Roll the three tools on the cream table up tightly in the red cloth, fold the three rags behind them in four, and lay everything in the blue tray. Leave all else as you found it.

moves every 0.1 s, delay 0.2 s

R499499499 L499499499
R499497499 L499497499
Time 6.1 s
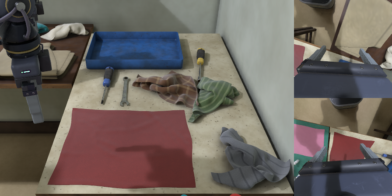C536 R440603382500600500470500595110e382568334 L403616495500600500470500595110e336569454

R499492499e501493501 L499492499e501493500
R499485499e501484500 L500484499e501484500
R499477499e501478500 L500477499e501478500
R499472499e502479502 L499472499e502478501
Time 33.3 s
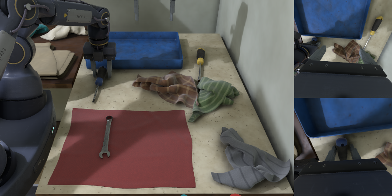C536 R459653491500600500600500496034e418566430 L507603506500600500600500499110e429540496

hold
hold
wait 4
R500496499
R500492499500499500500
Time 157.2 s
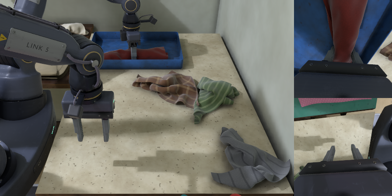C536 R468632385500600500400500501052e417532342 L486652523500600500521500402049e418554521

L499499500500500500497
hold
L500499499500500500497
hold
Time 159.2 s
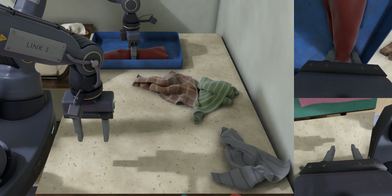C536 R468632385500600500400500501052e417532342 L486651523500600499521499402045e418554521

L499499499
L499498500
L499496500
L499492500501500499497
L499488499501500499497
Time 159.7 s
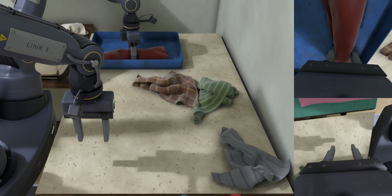C536 R468632385500600500400500501052e417532342 L486651523500600499521499402045e418554521

L499485499500500500497
L499483499500500500497
L500484499500500500497
L499486499500499500497
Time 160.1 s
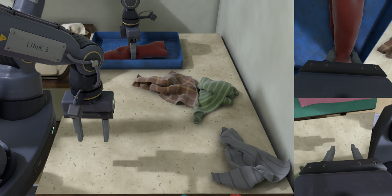C536 R468632385500600500400500501052e417532342 L486646523500600500521500402044e416552519

L499490499500499500497
L499494500500500500497
L500496499500500500497
L500498499500500500497
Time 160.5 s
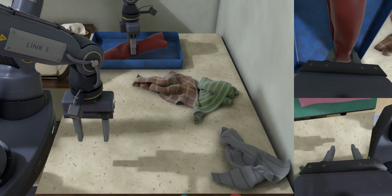C536 R468632385500600500400500501052e417532342 L486642523500600500521500402044e415550518

L499498499500500500497
L498499500499500500497
L499498499499500500497
hold
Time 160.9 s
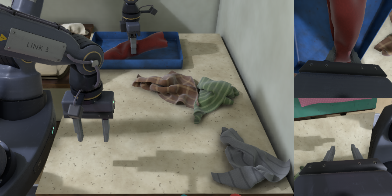C536 R468632385500600500400500501052e417532342 L486642523500600500521500402044e415550518

hold
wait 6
R499499499 L499496499
R499499498 L499493499500499501500
R499498496 L499487498499499503500
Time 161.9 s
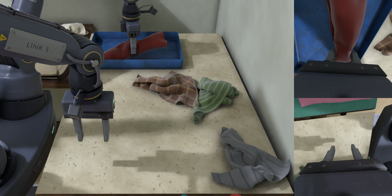C536 R468632385500600500400500501052e417532342 L486642523500600500521500402044e415550518

R498497494 L499482497498499504497
R498496492 L498477496498499505497
R498496491 L498475496498499506497
R498496491500499500500 L499476494498498506497
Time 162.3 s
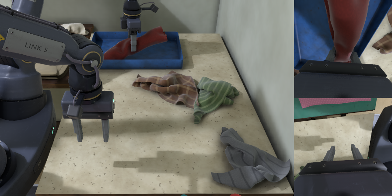C536 R467631383500600500400500501052e415531341 L486637523495600499522500403042e416549517

R497496492 L499481490499497506497
R496496491 L499486485500495504497
L500492488500496502497
L499497494500498501497
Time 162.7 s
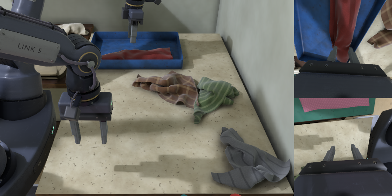C536 R467630380500600500400500500052e412531339 L486628520487599497526500403035e418549515

L499500499500499500497
L499500500500500500497
L499499499500500500497
L499499499500500500497
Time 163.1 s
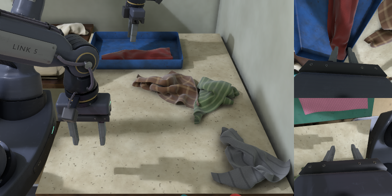C536 R466629379500600500400500500052e412531339 L486627518487599496529500404029e418548515

L499499499500500500497
L499499500500500500497
L499499500500500500497
L499499499500500500497
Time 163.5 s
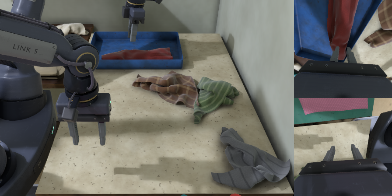C536 R466629379500600500400500500052e412531339 L486627518486599496529500404023e418548515

L499499499
L499499499500500500497
hold
L499499500500500500497
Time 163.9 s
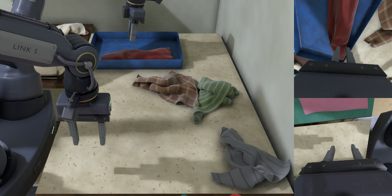C536 R466629379500600500400500500052e412531339 L486627518486599496529500404017e418548515

hold
L499499499500500500497
hold
L499499499500500500497
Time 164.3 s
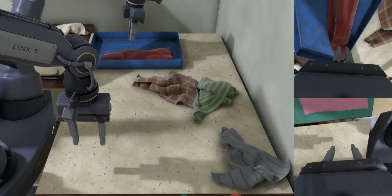C536 R466629379500600500400500500052e412531339 L486627518486599496529500404011e418548515

hold
L499499500500500499497
L500499499
L501499497500501500500 B500500502
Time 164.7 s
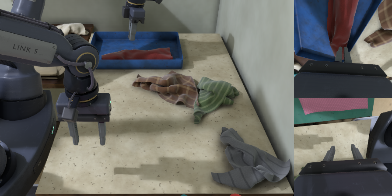C536 R466629379500600500400500500052e412531339 L486627518486599496529500404000e418548515

L504499494 B500500506
L506499492501502500500 B500501509
L508499491501502500500 B500501511
L509499489500503500500 B500501514
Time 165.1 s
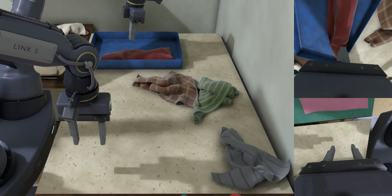C536 R467629380500600500400500499052e413531339 L486627517486599496529500404000e418549516

L510499487500503500500 B500501516
L511499485500504499500 B500501517
L511499486500504500500 B500501517
L511499486500503500500 B501501518
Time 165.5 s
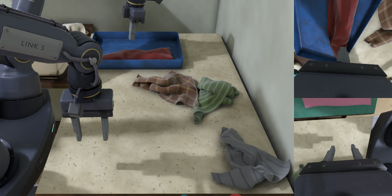C536 R468629384500600500400500495052e416531341 L486627518486599497529501404000e418550518

L511499486500503500500 B501501517
L510500489 B500501514
L507499490500502500500 B500501512
L505499492500502500500 B500501509
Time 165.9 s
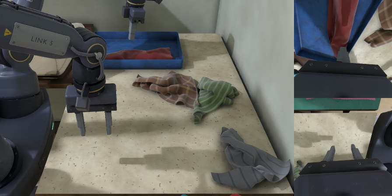C536 R469629388500600500400500491052e420531343 L486627518486599497529501404000e417552520

L504499494 B500500507
hold
hold
hold
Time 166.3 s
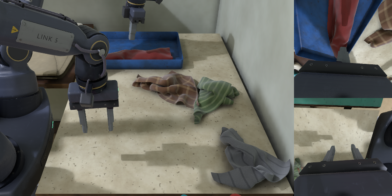C536 R470629391500600500401500488052e421531344 L486627518486599496529501404000e417553520

hold
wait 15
R499500502500502500536 L500499500500500500540
R499500506500504500500 L501500500500500499540
R499501513500507500500 L503501500500501498540
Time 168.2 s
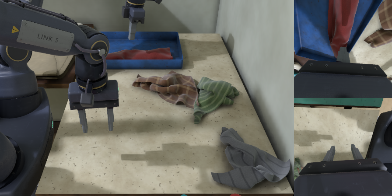C536 R470629391500600500401500489052e421531344 L486627518486599496529501404000e417553520

R499501519500510500500 L504501501501502498540
R498502524500513500500 L506501501501502498540
R498502527500515500500 L507502502501502497540
R498502528500516499500 L506502502500502497540
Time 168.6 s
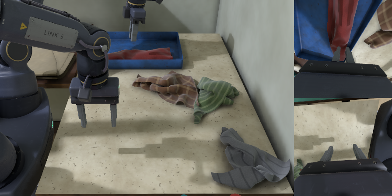C536 R470630398499600499400499502079e425531348 L488628518488599497527501404031e418553521

R498502529501516499500 L506502501500502497540
R498502528501516500500 L507501501501502497526
R499502528501516500500 L507501501501502497500
R498503528500516500500 L507501502501502497500
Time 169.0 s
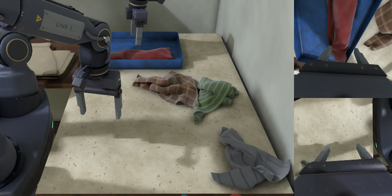C536 R469631410500600500403500525088e430532356 L491629519492600498525500403086e418554521

R498503528500516500500 L507502502501502497500
R498502528500515500500 L507502501501502497500
R499502528501515500500 L506502501500502497500
R499502529501516499500 L507502501500502497500
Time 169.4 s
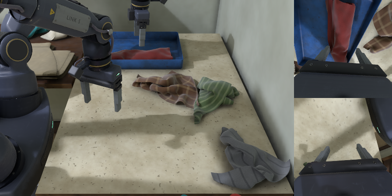C536 R469632422500600499411500546088e434533365 L494630520496600499522500402086e419555522

R499502530501516499500 L508502502501502498500
R498502532501516499500 L510502502501502498500
R498502533502516499500 L510503503
R498502535502517499500 L511504503500501499500
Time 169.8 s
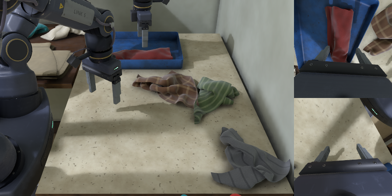C536 R469634435500600500424500565088e436534375 L498631521499600500519500402086e421557522

R499502535502517499500 L512504503
R499502535502516499500 L513503503500501500500
R499501535502516499500 L512504503
R499501535502516499500 L512504504
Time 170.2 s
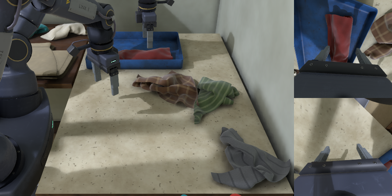C536 R469635450502600502442499581088e437537387 L503633523500600500518500402086e426560523

R498502535503517499500 L512504503500501500500
R499502531502515499500 L511503503
R499501527502513499500 L510502502
R499500520502509499500 L507501501501501499500
